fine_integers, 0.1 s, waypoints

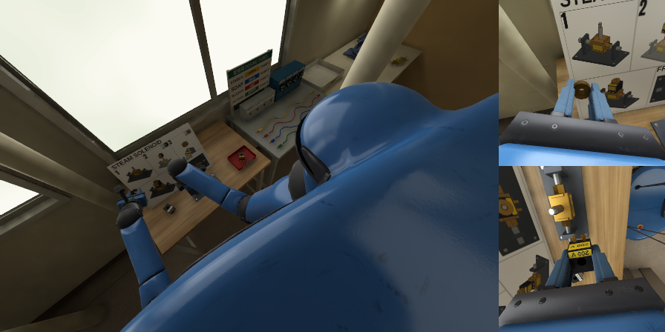R 521 -67 135, 8 3 -100, -100 -4 -8, 35. L 663 134 179, 83 -11 -55, -28 -93 -23, 27. Base. Camera 80 -47 906, 38 -36 -85, -69 -72 0
52106,-6702,13544,-22125,21243,-523,3519,66251,13430,17859,-26541,5536,-14516,2692,0,0,0

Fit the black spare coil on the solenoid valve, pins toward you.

53755,-9440,14929,-14271,27233,-225,0,66212,13367,17907,-26535,5534,-14521,0,-1,-3,-3
